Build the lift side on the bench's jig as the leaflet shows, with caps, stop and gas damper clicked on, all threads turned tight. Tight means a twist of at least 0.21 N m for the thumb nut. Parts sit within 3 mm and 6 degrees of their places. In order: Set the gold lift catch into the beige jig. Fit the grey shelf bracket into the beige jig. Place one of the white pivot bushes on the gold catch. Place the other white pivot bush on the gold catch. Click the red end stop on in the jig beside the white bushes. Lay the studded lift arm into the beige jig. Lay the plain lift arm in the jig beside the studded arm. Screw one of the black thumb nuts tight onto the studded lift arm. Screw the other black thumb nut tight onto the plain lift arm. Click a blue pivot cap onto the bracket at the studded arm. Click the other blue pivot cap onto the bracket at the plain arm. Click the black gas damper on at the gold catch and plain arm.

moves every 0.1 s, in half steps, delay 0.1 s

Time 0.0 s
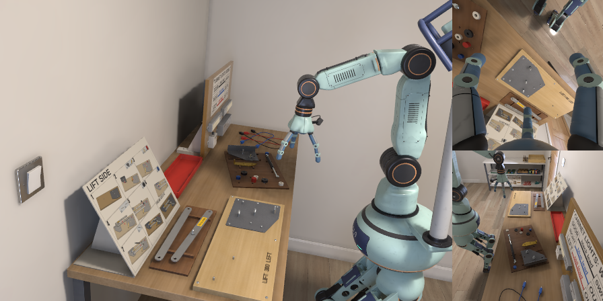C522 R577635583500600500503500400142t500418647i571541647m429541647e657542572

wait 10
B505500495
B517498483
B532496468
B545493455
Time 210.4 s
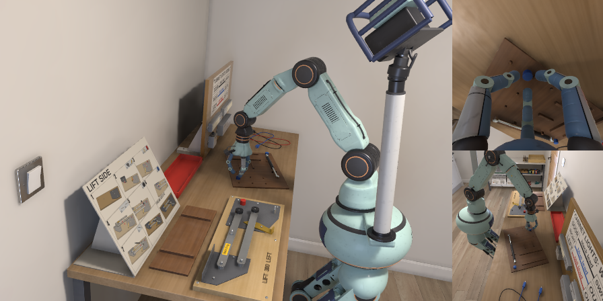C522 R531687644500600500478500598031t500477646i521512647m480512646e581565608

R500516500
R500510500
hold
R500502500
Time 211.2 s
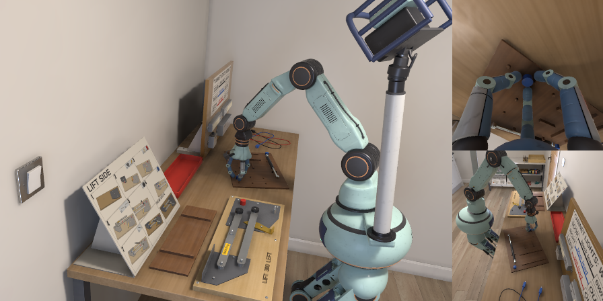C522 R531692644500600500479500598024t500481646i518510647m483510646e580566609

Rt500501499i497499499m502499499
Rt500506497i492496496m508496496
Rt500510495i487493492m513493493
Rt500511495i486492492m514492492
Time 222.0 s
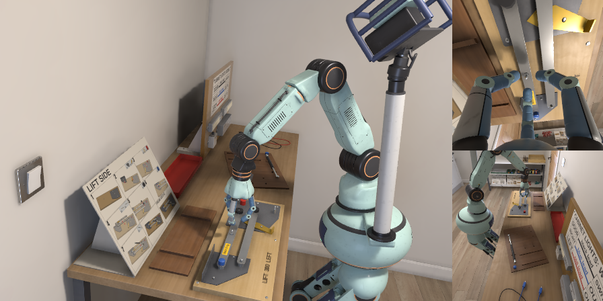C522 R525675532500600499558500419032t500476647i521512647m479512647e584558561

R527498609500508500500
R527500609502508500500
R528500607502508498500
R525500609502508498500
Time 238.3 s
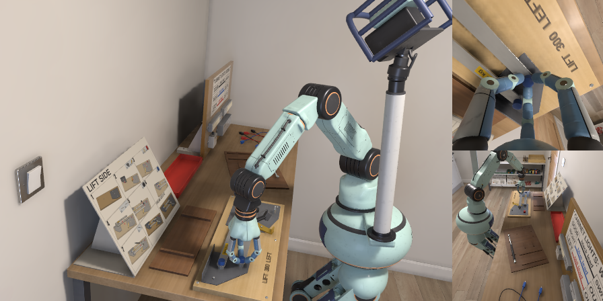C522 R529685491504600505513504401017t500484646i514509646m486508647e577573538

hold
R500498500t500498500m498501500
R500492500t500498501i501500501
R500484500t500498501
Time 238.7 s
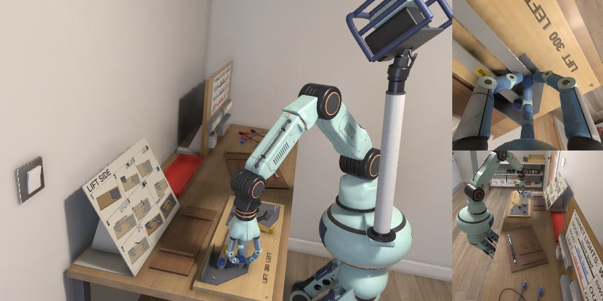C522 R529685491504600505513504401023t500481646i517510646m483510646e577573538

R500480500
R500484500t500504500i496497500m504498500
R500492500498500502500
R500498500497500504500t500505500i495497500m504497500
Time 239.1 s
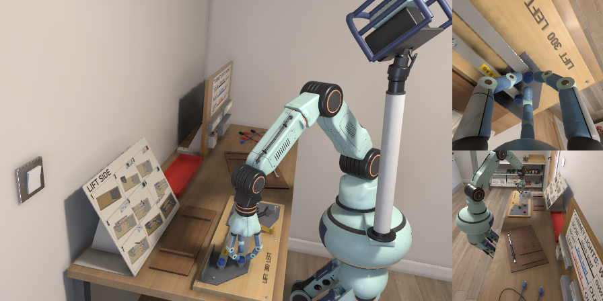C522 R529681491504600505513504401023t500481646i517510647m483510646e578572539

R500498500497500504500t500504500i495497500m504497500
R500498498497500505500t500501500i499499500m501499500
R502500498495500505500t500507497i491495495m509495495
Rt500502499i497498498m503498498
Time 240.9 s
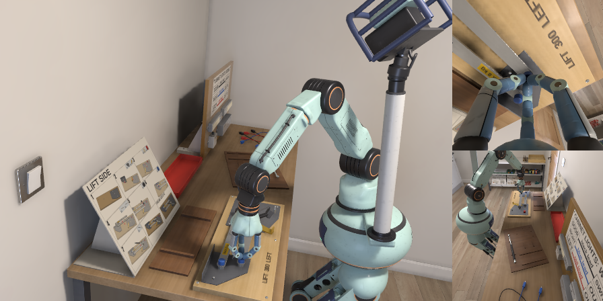C522 R529682491500600500513500401005t500488646i509506646m493504645e579569540

R510466543500510500500t500491500i506503498m486509502
R515468568500516500500t500486500i508503497m490505498
R518476585500520500500m493503497
R521488598502522498500m497500498
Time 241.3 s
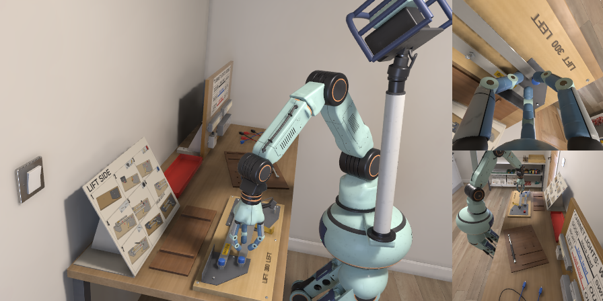C522 R531676500499600500505500400027t500480646i518511647m480513649e583563547

R525496603502524498500i502501500
R524498607500526498500
R524498607500526500500
R524500607502524500500
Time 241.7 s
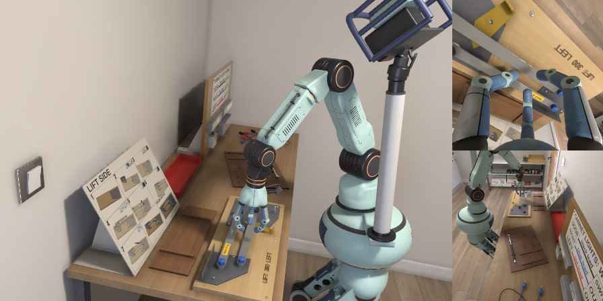C522 R535675519500600500490500401036t500474646i522513646m477513647e589555560

R524500607502524498500
R524500607502524498500
R524500607502526500500
R522500604502526500500
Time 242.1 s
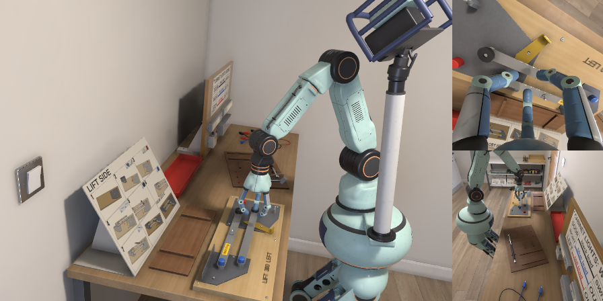C522 R541675545500600500469500405036t500474646i522513646m477513647e596550570

R524500607502524498500
R523500609502524498500
R523498609502526498500
R524498607502526500500
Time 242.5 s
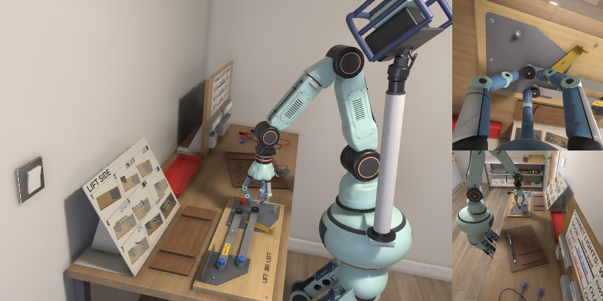C522 R545675565500600500454500411036t500474646i522513646m477513647e602547578

R524500607502526500500
R524500607502524498500
R521500608502524498500
R521500608502526498500
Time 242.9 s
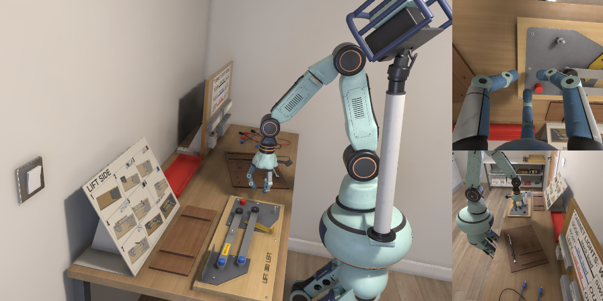C522 R551675591500600499436500423036t500474646i522513646m477513647e606546583

R523500609502526498500
R523500609502524500500
R521500608502524500500
R521502608502526498500
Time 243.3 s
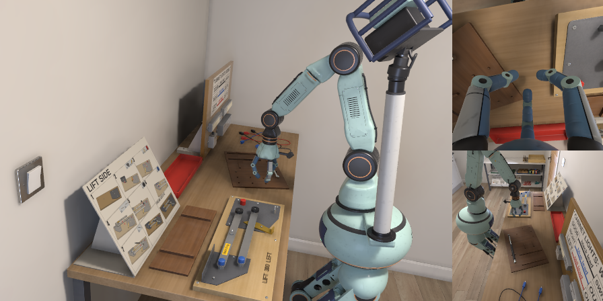C522 R555675612500600499424500435036t500474646i522513646m477513647e606546588

R523502611502526498500
R523500609502524498500
R523500609502524498500
R521500608502526498500
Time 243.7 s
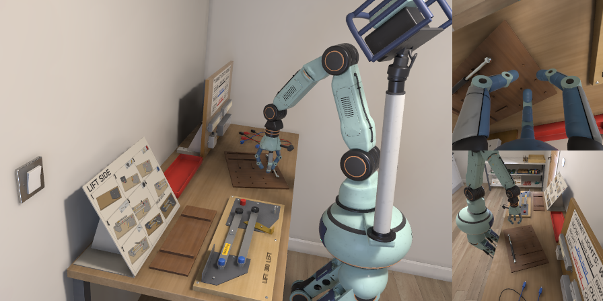C522 R561675638500600499412500453036t500474646i522513646m477513647e603549597

R521500610502526500500
R523500609502526500500
R523504609502524498500
R522508604502524498500
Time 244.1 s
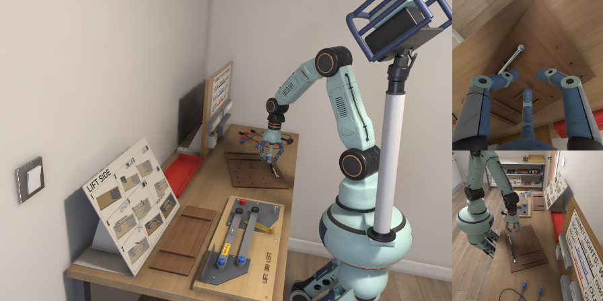C522 R566675661500600499404500471036t500474646i522513646m477513647e601553609

R520516594502522498500
R517530579502518500500
R512540562502514500500
R508542540502510500500
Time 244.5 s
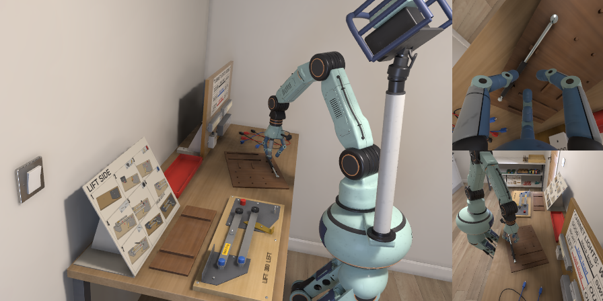C522 R570678681501600499401500486036t500474646i522513646m477513647e600560622

R504534521
R500524508
R500514502
R500506500
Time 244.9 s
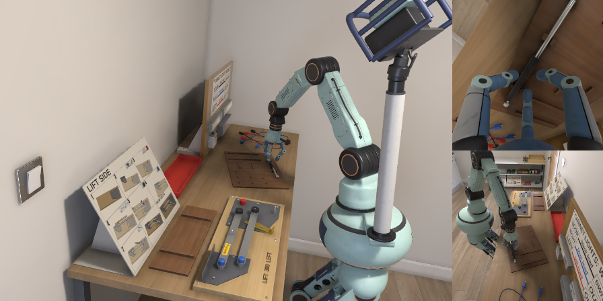C522 R571686687500600500400500491036t500474646i522513646m477513647e598565628

hold
hold
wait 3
R498504500
R498508500
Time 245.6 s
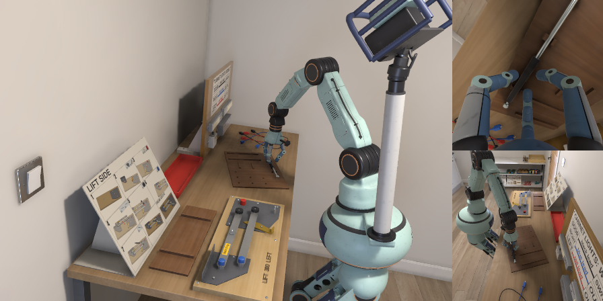C522 R571686687500600500400500491036t500474646i522513646m477513647e598566629

R498510500
R500510500
R500510500
R500510500
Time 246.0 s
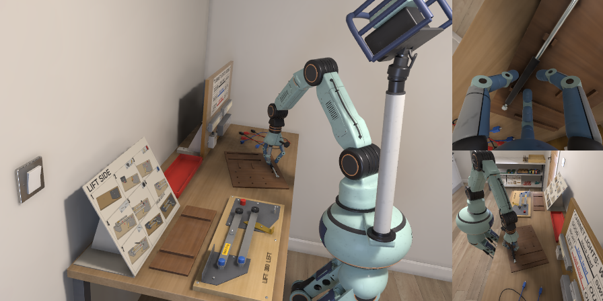C522 R571688687500600500400500491036t500474646i522513646m477513647e597567629

R500510500
R500510500
R500510500
R500510500
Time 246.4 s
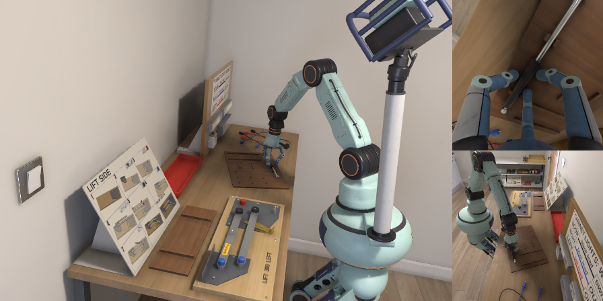C522 R571690687500600500400500491036t500474646i522513646m477513647e597568630

R500510500
R500510500
R500512500
R500500500
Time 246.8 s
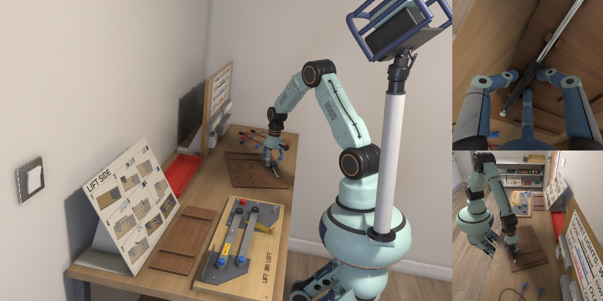C522 R571692687500600500400500491036t500474646i522512646m477513646e596569631

hold
R500500500
hold
hold
Rm501500500
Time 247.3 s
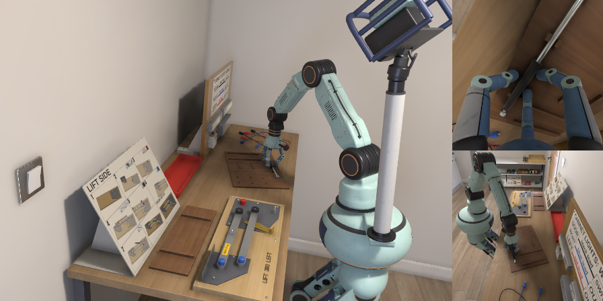C522 R571692687500600500400500491036t500474646i523513647m477513647e596568631

Rt500511500i490495500m511495500
hold
Rt500501500i497499499m503499499
Rt500504497i493495496m507495496
Rt500510495i488492493m512492493
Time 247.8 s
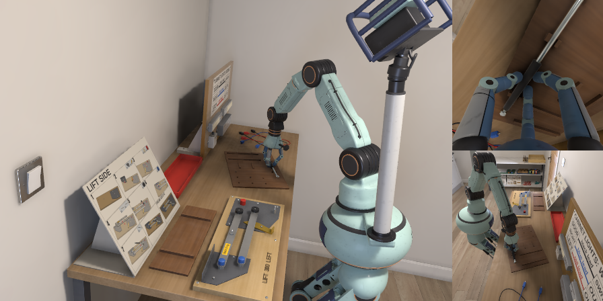C522 R571692687500600500400500491021t500481647i516510647m485510647e596568631

Rt500514494i484490491m516490491
Ri487491493m513491493
Rm508492495
Ri493492495
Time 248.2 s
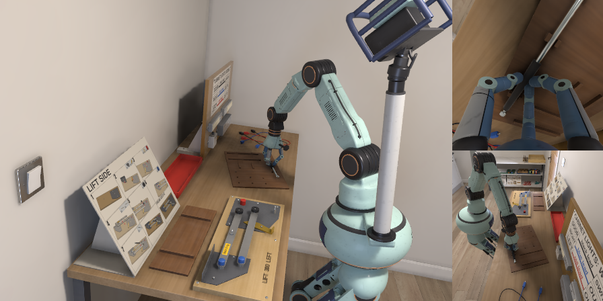C522 R571692687500600500400500491009t500483645i507508643m493508643e596568631

hold
hold
R500496500
R500488500
R500478500
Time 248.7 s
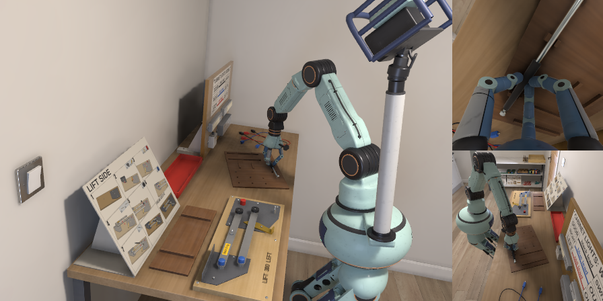C522 R571692687500600500400500491009t500483646i507507643m494507643e596568631

R501470496
R498460489500496500500
R496454479500490500500
R491454464500484500500
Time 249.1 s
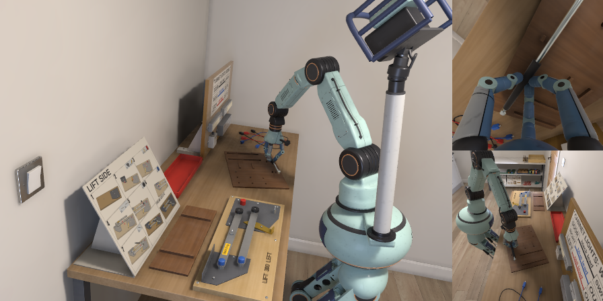C522 R571686686500600500401500490009t500483646i507507643m494507643e598565628

R488458449500476500500
R485466432500468500500
R481474419500462500500
R480484406500458500500
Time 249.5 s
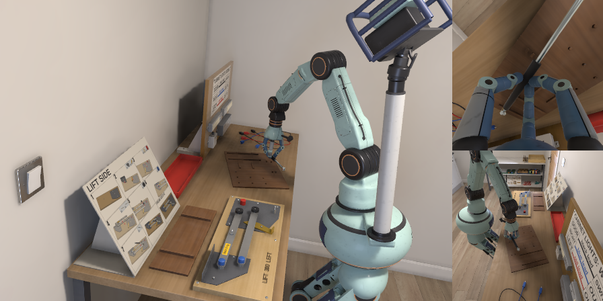C522 R568676673500600501405500469009t500483646i507507643m494507643e600558617

R479492402500454500500
R479498398500452500500
R478500396500452500500
R476500395500452500500
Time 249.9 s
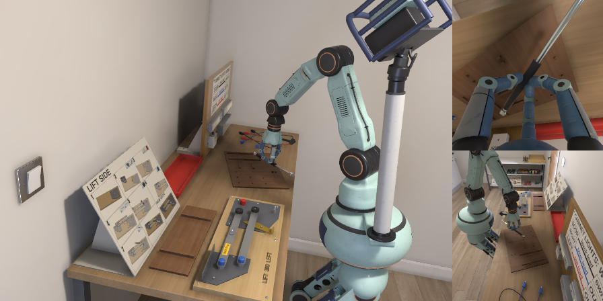C522 R564675655500600502418501442009t500483646i507507643m494507643e602551604

R476498395500452500500
R478498396500452500500
R478500394500452500500
R476500395498452500500
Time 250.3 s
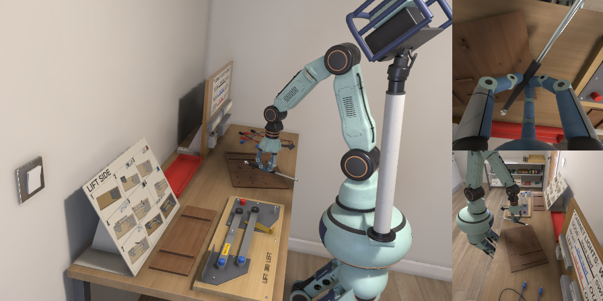C522 R559675632499600503444502417009t500483646i507507643m494507643e605548593

R476500395498450500500
R476500395500452500500
R476498395500452502500
R476500395500452500500
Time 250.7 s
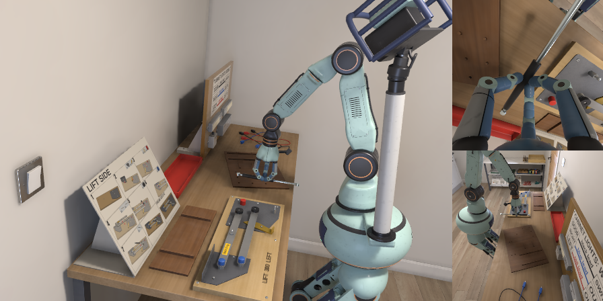C522 R554675606498600504482503402009t500483646i507507643m494507643e607546586

R476500395500452500500
R476500395500452500500
R476500393500452500500
R474500393500452500500
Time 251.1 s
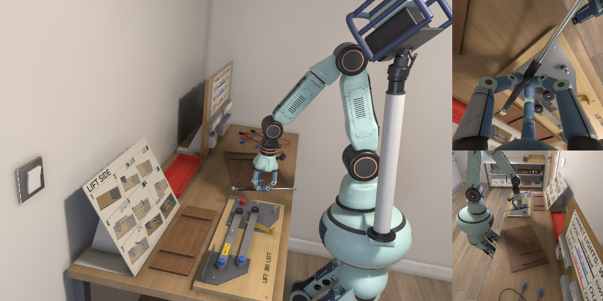C522 R549675583497600505519505402009t500483646i507507643m494507643e607545581

R475500397498452500500
R475502397498452500500
R477506402500456500500
R479510412500462498500
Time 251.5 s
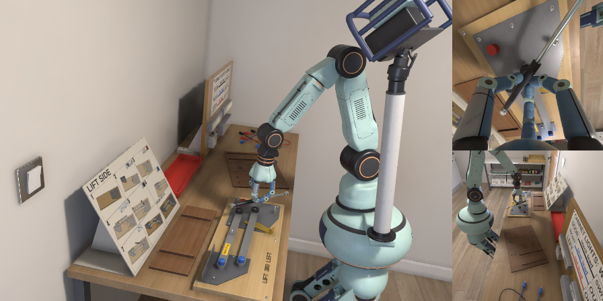C522 R544675561496600504552506415009t500483646i507507643m494507643e602547576

R482512427500466498500
R487514444500474500500
R492512460500482500500
R494510476498490500500
